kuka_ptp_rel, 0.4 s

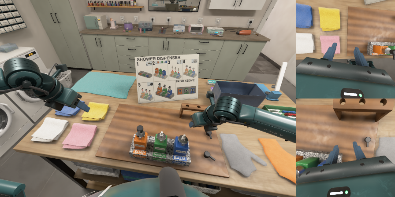R joints 67 48 -83 115 -128 72 53, 477 -156 129, 40 12 -91, 28 -96 0, 44. L joints 105 85 -104 129 -101 70 35, 407 324 238, 39 -9 -92, -20 -98 2, 55. Torso joints 486. Base. Camera 112 12 581, 74 11 -66, 14 -99 0

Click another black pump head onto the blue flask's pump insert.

R: PTP_REL {A1 -4.55, A2 5.80, A3 -0.14, A4 -10.40, A5 2.51, A6 -11.55, A7 -11.93}
L: PTP_REL {A1 0.00, A2 0.06, A3 0.00, A4 0.01, A5 0.01, A6 -0.01, A7 -0.04}
